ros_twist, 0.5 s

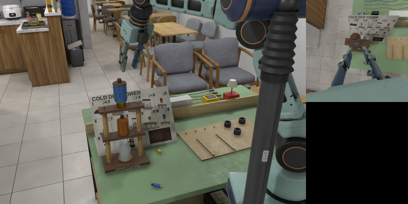R 337 516 505, 34 28 -90, 65 -76 1, 42. Base. Camera -659 359 805, 91 6 -41, 6 -100 -2

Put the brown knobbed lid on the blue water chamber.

finished: true
